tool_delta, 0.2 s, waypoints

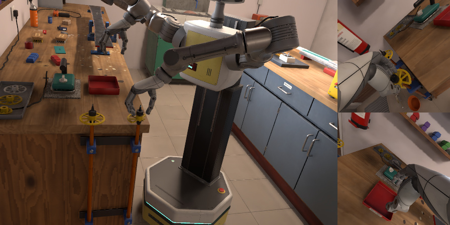R -196 393 1349, 0 100 0, -94 0 -33, 63, tips 12 11 134, 25 90 135, 6 91 135, -11 91 131. L -34 498 998, 1 100 -1, 99 -1 16, 37, tips 14 -24 134, 25 -77 135, 7 -77 136, -11 -78 131. Base. Camera 1450, 6 44 89, 99 -14 0

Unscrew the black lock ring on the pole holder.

R501500500500500500499t500501500i500500500m500500500r500500500 L499499500502502507501t500499500i500500500m500499500
